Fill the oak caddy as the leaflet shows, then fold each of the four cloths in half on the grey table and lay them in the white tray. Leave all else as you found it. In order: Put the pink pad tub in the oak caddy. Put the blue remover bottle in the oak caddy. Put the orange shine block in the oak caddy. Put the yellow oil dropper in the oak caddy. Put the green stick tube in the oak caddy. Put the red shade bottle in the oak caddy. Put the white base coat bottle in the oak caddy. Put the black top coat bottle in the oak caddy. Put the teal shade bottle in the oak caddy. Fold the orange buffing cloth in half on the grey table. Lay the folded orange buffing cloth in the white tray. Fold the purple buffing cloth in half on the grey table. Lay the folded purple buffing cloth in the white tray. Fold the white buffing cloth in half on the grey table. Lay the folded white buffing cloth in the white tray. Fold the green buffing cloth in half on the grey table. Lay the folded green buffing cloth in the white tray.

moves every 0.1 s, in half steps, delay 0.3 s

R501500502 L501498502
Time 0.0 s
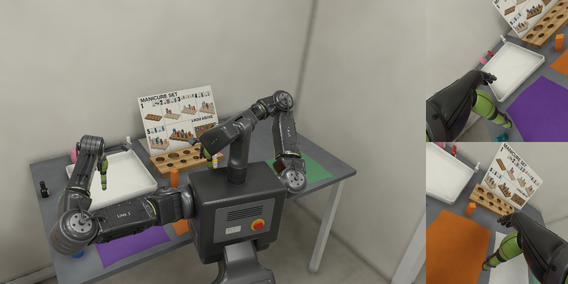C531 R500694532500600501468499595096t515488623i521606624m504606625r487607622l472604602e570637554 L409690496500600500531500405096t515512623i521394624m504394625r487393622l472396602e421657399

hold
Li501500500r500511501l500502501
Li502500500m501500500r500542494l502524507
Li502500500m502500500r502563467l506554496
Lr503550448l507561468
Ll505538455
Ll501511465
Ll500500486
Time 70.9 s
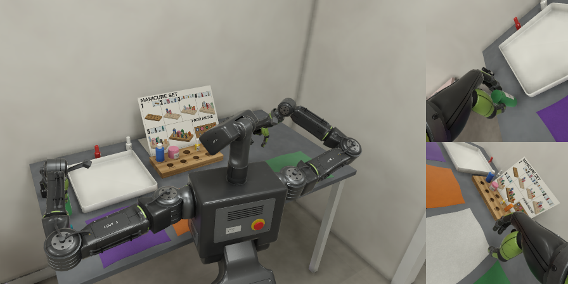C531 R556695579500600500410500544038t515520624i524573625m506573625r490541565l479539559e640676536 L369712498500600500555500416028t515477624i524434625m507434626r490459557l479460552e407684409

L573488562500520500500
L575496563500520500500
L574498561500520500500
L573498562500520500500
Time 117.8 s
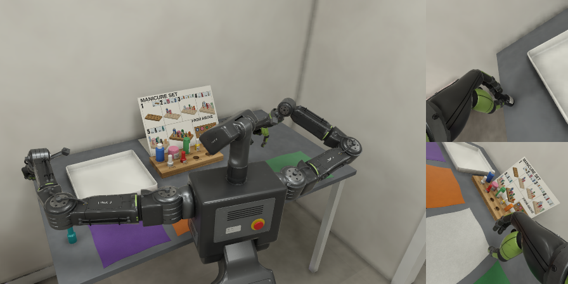C531 R556695579500600500410500544038t515520624i524573625m506573625r490541565l479539559e640675536 L334724528496600504569505428013t515467625i524439626m506439626r490460566l478461559e393683444

Lt501489497i499505499r500500497l501499497
Li499505498m500506498r500500497l501499497
Lt501490497i499506498r500500497
Lr500500497l500500498
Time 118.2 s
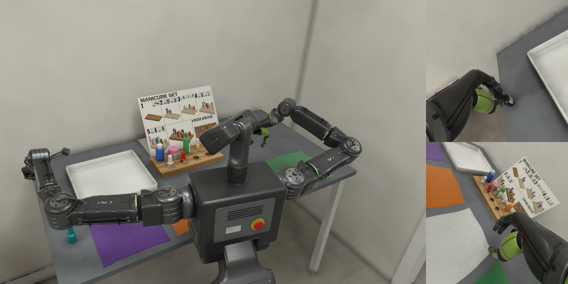C531 R556695579500600500410500544038t515520624i524573625m506573625r490541565l479539559e640675536 L334724528496600504569505428012t515465624i524439625m506439625r490460563l479461557e393683444

L502494499t501489496r500500497l500500498
L503476501t501488496l500500498
L504454500r500499497l500499498
L510430501500502500500m499506497l500499498
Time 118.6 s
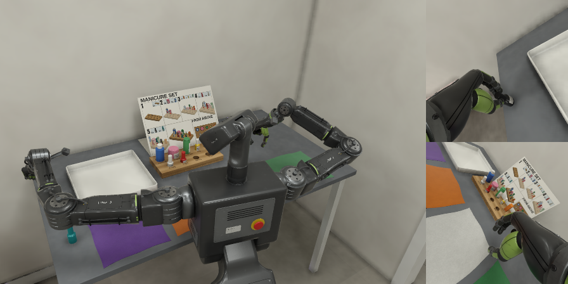C531 R556695579500600500410500544038t515520624i524573625m506573625r490541565l479539559e640675536 L334724528496600504569505428012t515466624i524439625m507439625r490460560l479460554e393683444

L518414503500504500500
L545428511500508500500t502487496i499506498r499499499l500499499
L573454518500514500500m500506498
L588478521500518500500t502486496i499507498m500507498r500498499
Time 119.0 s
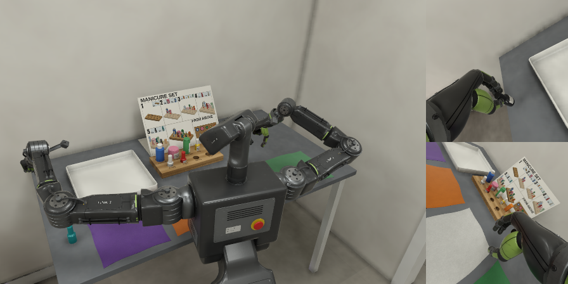C531 R556695579500600500410500544038t515520624i524573625m506573625r490541565l479539559e640675536 L335716528496600504568505427011t515466624i524439625m506439625r490459557l478459552e393682445

L594490522499520498500
L596496523499520498500t501486495m500507497
L596496523500520500500
L595496521500520500500
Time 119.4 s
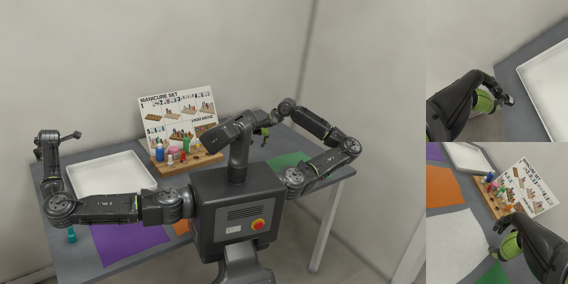C531 R556695579500600500410500544038t515520624i524573625m506573625r490541565l479539559e640675536 L351705532496600504560506420011t515465624i524439625m506440625r490457556l478458551e393681444

L595496521499520498500
L595496524499520498500
L595496524500520500500
L596496523500520500500
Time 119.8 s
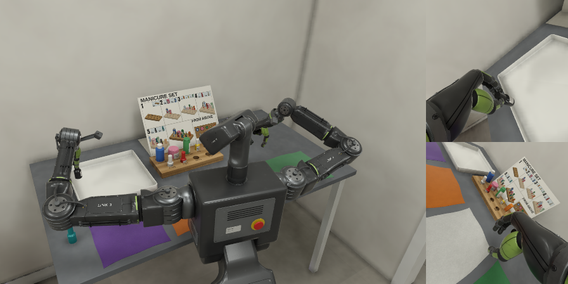C531 R556695579500600500410500544038t515520624i524573625m506573625r490541565l479539559e640675536 L371705537497600504547505412011t515465624i524440625m506440625r490457556l478458551e393681441

Re499500498 L596496523499520498500e498492520
L596494523501520497500
L595492524502520499500
L594496522500520500500
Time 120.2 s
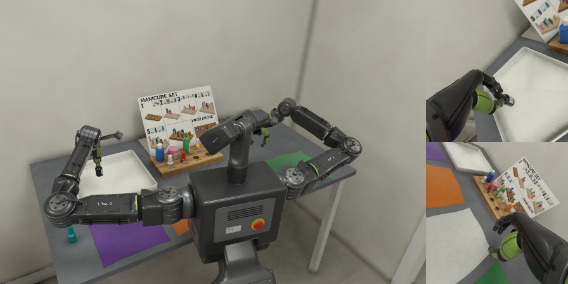C531 R556695579500600500410500544038t515520624i524573625m506573625r490541565l479539559e640675536 L389704541497600505536505407011t515465624i524440625m506440625r490457556l478458551e393681444

L594496522500520500500
L594496522499520498500
L595498524499520498500
L594498527500522500500
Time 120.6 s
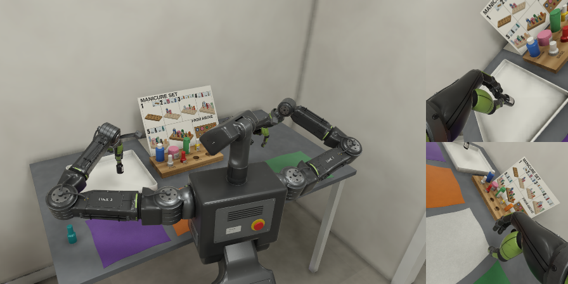C531 R557695579500600500410500544038t515520624i524573625m506573625r490541565l479539559e640675536 L412703547498600505519505402011t515465624i524440625m506440625r490457556l478458551e392679451

L593496529502526499500e507486560
L591496533502530499500
L588498537502532499500
L589500539502532499500
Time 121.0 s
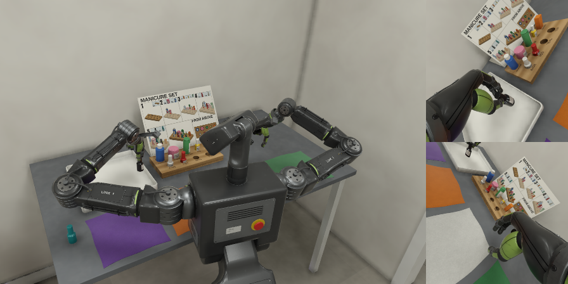C531 R557695579500600500410500544038t515520624i524573625m506573625r490541565l479539559e640675536 L433703552499600505503505400011t515465624i524440625m506440625r490457556l478458551e392678463

L589500539500532500500
L588498537502532499500
L588498537502532499500
L588498537502532499500e537492571
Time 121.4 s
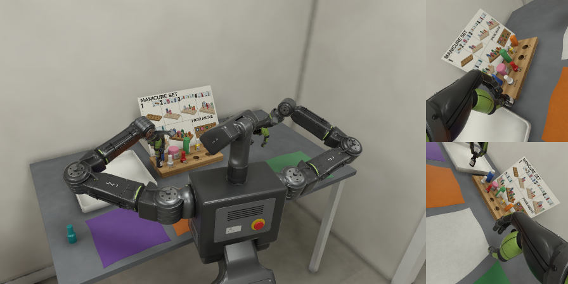C531 R557695580500600500410500544038t515520624i524573625m506573625r490541565l479539559e640675536 L452703561501600505480506402011t515465624i524440625m506440625r490457556l478458551e395676478

L588498537502532499500
L587498538502532499500
L587500538502532499500
L583500544502528499500
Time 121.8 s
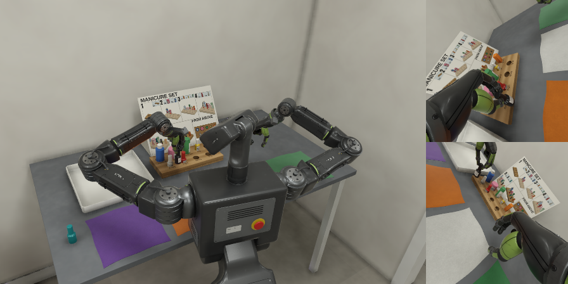C531 R557695580500600500410500544038t515520624i524573625m506573625r490541565l479539559e640674536 L472704569503600505457506410011t515465624i524440625m506440625r490457556l478458551e402676494

L577500553502524499500
L560504567502516499500
L543506579e565498553
L535508584502502499500
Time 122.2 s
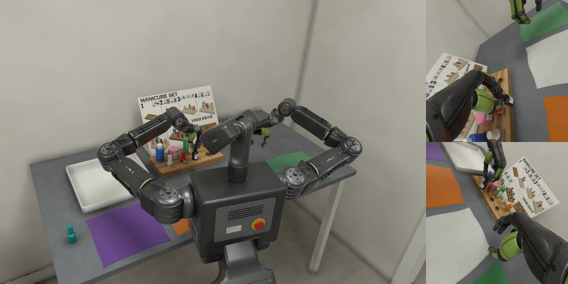C531 R557695580500600500410500544038t515520624i524573625m506573625r490541565l479539559e640674536 L490704579504600505438506422011t515465624i524440625m506440625r490457556l478458551e414676510

L530508584
L523516577
L518524563503498501500
L508530542
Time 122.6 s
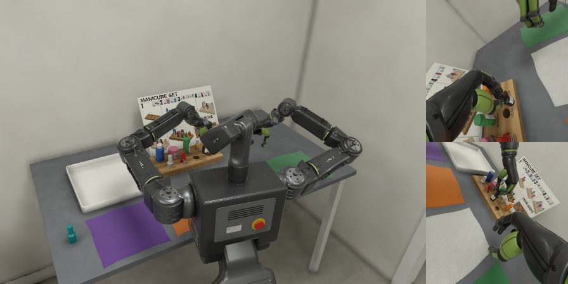C531 R557695580500600500410500544038t515520624i524573625m506573625r490541565l479539559e640674536 L499705594505600504433507426011t515465624i524440625m506440625r490457556l478458551e429676522

L499528519
L494516506
L497504499
hold
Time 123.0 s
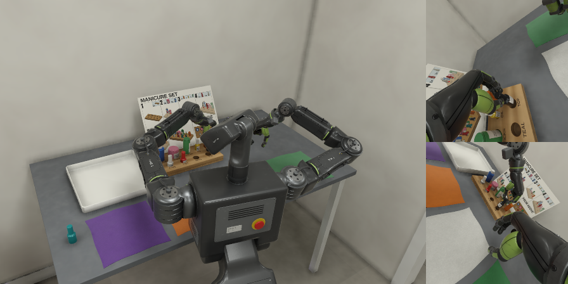C531 R557695580500600500410500544038t515520624i524573625m506573625r490541565l479539559e640674536 L504711608505600505433507426011t515465624i524440625m506440625r490457556l478458551e441679529

Lt500486496
hold
hold
L495496496
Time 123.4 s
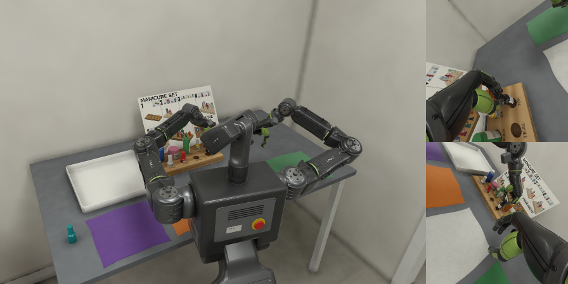C531 R557695580500600500410500544038t515520624i524573625m506573625r490541565l479539559e640674536 L504713609505600505434507425011t515465624i524440625m506440625r490457556l478458551e441680529

L494496494
hold
hold
L499502498
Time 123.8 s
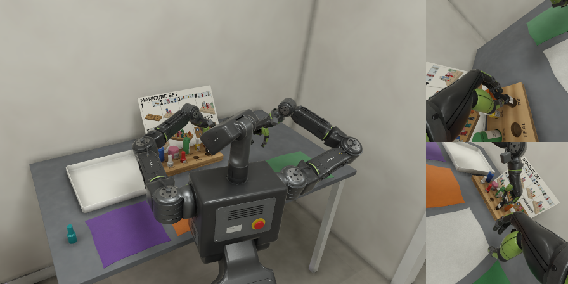C531 R557695580500600500410500544038t515520624i524573625m506573625r490541565l479539559e640674536 L504713609505600505434507425011t515466625i524440625m506440625r490457556l478458551e441680529

L499506498502500499500
L499508498
L497508499
L499508498501500497500
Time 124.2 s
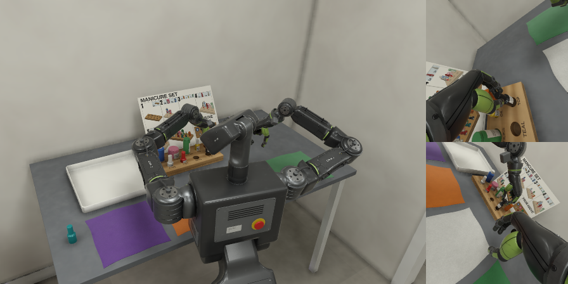C531 R557695580500600500410500544038t515520624i524573625m506573625r490541565l479539559e640674536 L503714609505600506434507425011t515466625i524440625m506440625r490457556l478458551e441681529

L499506498
hold
L499498498
hold
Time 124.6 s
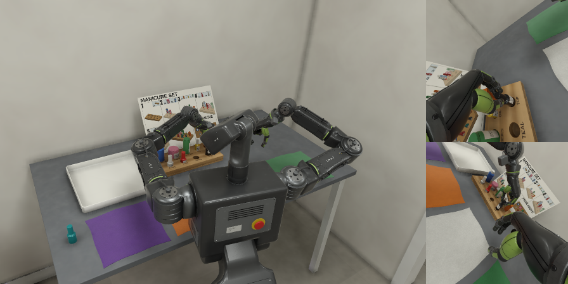C531 R557695580500600500410500544038t515520624i524573625m506573625r490541565l479539559e640674536 L504716609506600506434509425011t515466625i524440625m506440625r490457556l478458551e440682528

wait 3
L498498497
L498500497
L498502497
L499504498
L499504498
L501504497
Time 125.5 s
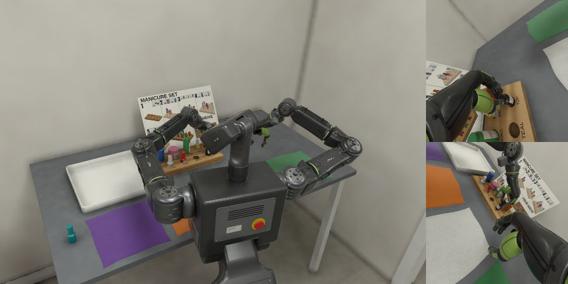C531 R557695580500600500410500544038t515520624i524573625m506573625r490541565l479539559e640674536 L503717609506600506434509425011t515466625i524440625m506440625r490457556l478458551e440683528

L500502496
L498500497
hold
hold
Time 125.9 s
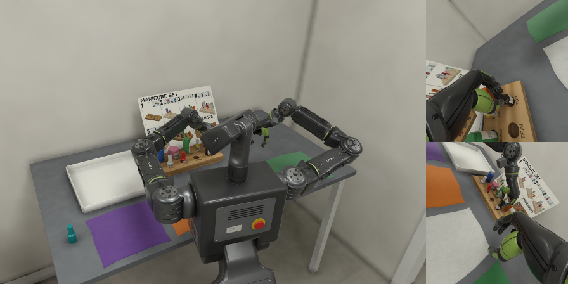C531 R557695580500600500410500544038t515520624i524573625m506573625r490541565l479539559e640674536 L503718609506600506434509425011t515466625i524440625m506440625r490457556l478458551e440684528

hold
L499502498
L499508498
L499510498t501486495i498508497
L498508497
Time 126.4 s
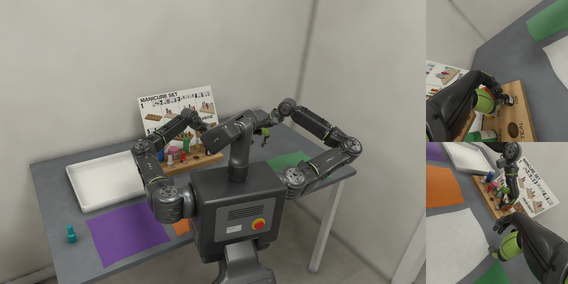C531 R557695580500600500410500544038t515520624i524573625m506573625r490541565l479539559e640674536 L503719609506600506434509425011t515466625i524440625m506440625r490457556l478458551e440684528

L498506497e496498498
L499506498
L501502497
L501502497
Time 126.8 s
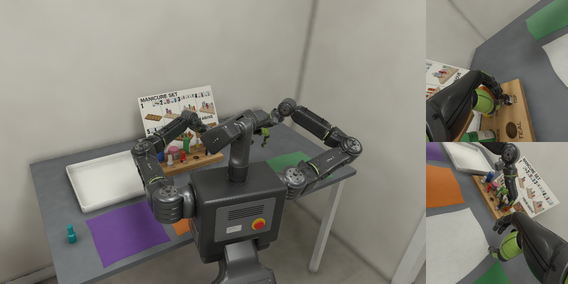C531 R557695580500600500410500544038t515520624i524573625m506573625r490541565l479539559e640674536 L503721609506600506434509425011t515466624i524440625m506440625r490457556l478458551e440685528

hold
hold
hold
Lt501493498i499503499m500503499
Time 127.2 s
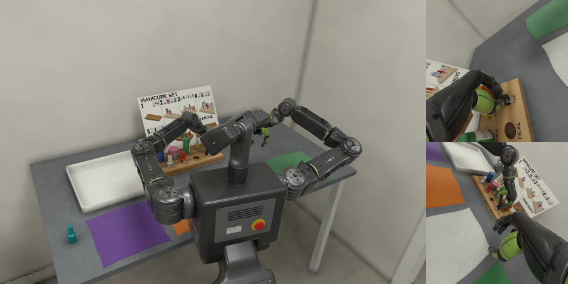C531 R557695580500600500410500544038t515520624i524573625m506573625r490541565l479539559e640675536 L504722609506600506434509425011t515466624i524440625m506440625r490457556l478458551e439685528

Lt500499500i500500501m500501500
Lt500502500i500498500m500498500
Lt500504500i500496500m500496500
Lt500509499i500492499m500492499r500501502l500501501
Lt500508500i500492500m500493500r500504503l501503503
Lt500505500i500496500r500501505l500501504
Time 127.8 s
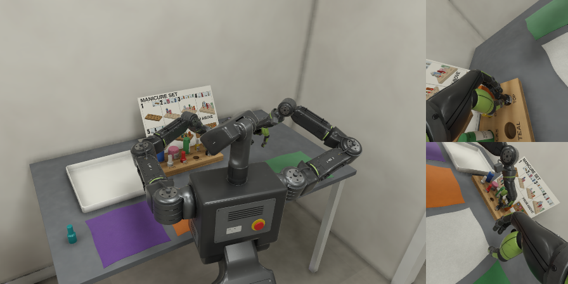C531 R557695580500600500410500544038t515520624i524573625m506573625r490541565l479539559e640675536 L503722609506600506434509425013t515467625i524439626m506439626r490457556l478458551e439685528

Lt500501500r500501504l500501503
Lr499499505l500499504
Ll501501504
Lr500500503l501501504
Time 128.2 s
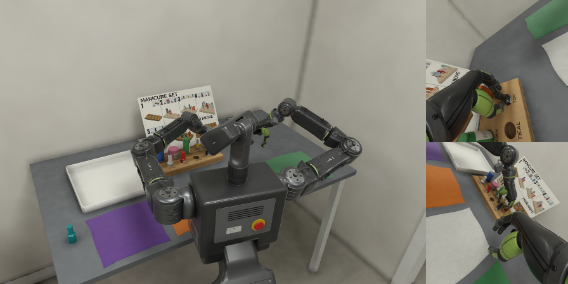C531 R557695580500600500410500544038t515520624i524573625m506573625r490541565l479539559e640675536 L503722609506600506434509425030t515476624i524431625m506431625r490460559l478460554e439685528

Lr500500502
hold
L498486497t500505500i500495500m500495500r500501501
L500464496
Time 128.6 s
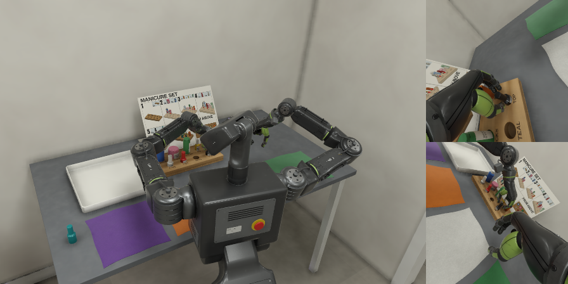C531 R557695580500600500410500544038t515520624i524573625m506573625r490541565l479539559e640675536 L503722609506600506434509425030t515475624i524431625m506431625r490459564l479461559e439685528

L497438490
L492420482500498500500
L476424463500494500500
L457452442498488501500
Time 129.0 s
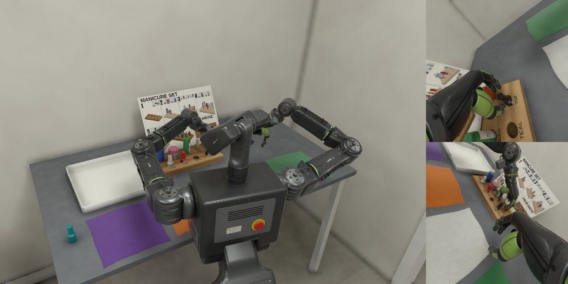C531 R557695580500600500410500544038t515520624i524573625m506573625r490541565l479539559e640675536 L503718609506600506434509425038t515479624i524427625m506427625r490460566l479461560e439684528

L444478426498486501500e421478451
L440490419498486501500e420488445
L441494418498484501500e429492444
L441496418497484502500
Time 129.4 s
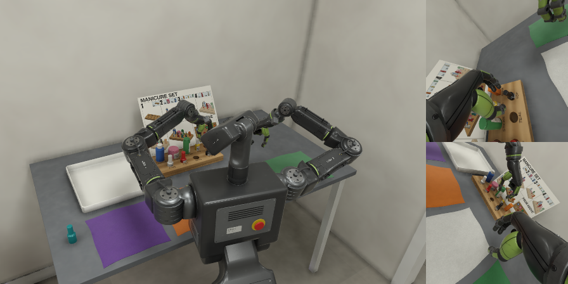C531 R557695580500600500410500544038t515520624i524573625m506573625r490541565l479539559e640675536 L497705600505600506439508421039t515480624i524426625m506426625r490460566l479461560e432677524

L441494418497484502500
L440494419498484501500
L435496424497484499500
L428498428496484500500
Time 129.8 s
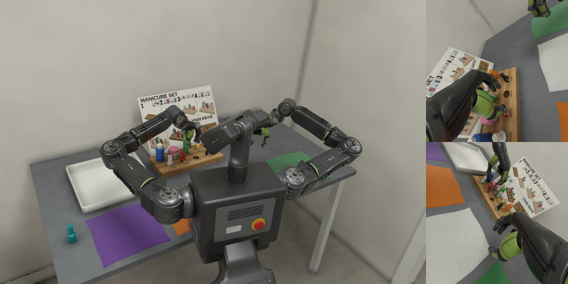C531 R557695580500600500410500544038t515520624i524573625m506573625r490541565l479539559e640675536 L484704582503600506448507415039t515480624i524426625m506426625r490460566l479461560e416675511

L424500433496482500500
L421498439498482501500e460498419
L418500441497482502500e464496414
L418498441496480500500
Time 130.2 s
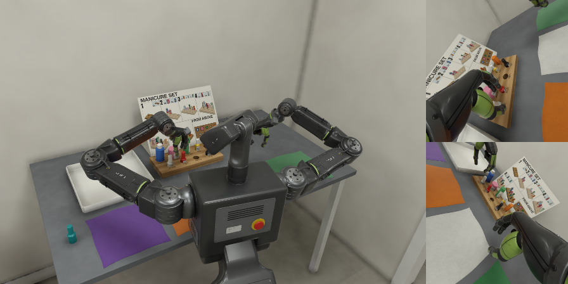C531 R557695580500600500410500544038t515520624i524573625m506573625r490541565l479539559e640675535 L470703567502600505459506409039t515480624i524426625m506426625r490460566l479461560e404675496

L420498442497480499500
L420498442498480501500
L418500441498482501500
L419500443497482499500
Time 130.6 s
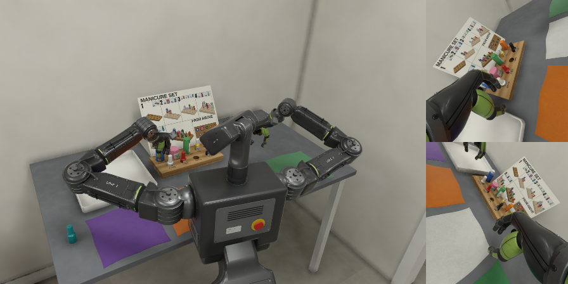C531 R557695580500600500410500544038t515520624i524573625m506573625r490541565l479539559e640675536 L452703554501600504473504404039t515480624i524426625m506426625r490460566l479461560e395676477

L419498443497480499500
L420498442497480502500
L420500442498480501500
L420500445498482501500
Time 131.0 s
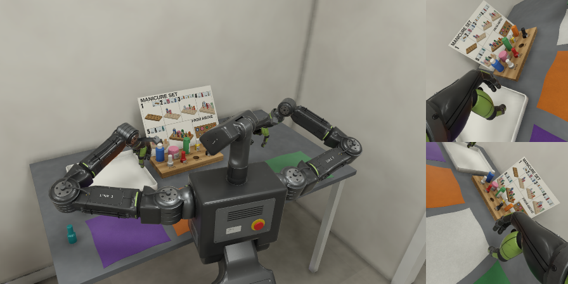C531 R557695579500600500410500544038t515520624i524573625m506573625r490541565l479539559e640675536 L435703542501600503487503401039t515480624i524426625m506426625r490460566l479461560e392678457

L420498445497482499500
L420498442497480499500
L425500437498480501500
L432502431498480501500
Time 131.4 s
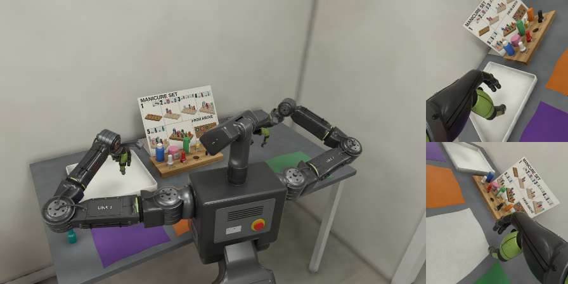C531 R557695579500600500410500544038t515520624i524573625m506573625r490541565l479539559e640675536 L417703530500600502501502400039t515480624i524426625m506426625r490460566l479461560e394681439

Re500498500 L444502424498480501500e532514428
L455504415498480501500e540518426
L464504410500482500500e548520424
L466504409499482498500
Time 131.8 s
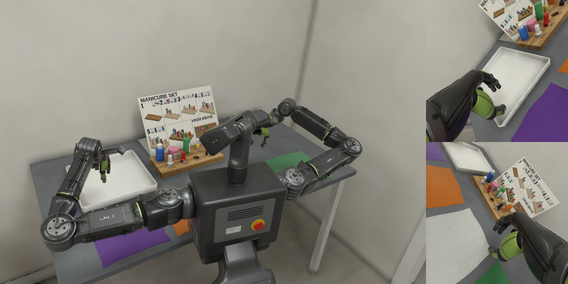C531 R556695579500600500410500544038t515520624i524573625m506573625r490541565l479539559e640675536 L402704516500600501517501401039t515480624i524426625m506426625r490460566l479461560e399682423

L466504409497482499500
L466506409498482501500
L467506411500482500500e559520445
L467506411500482500500e556526454
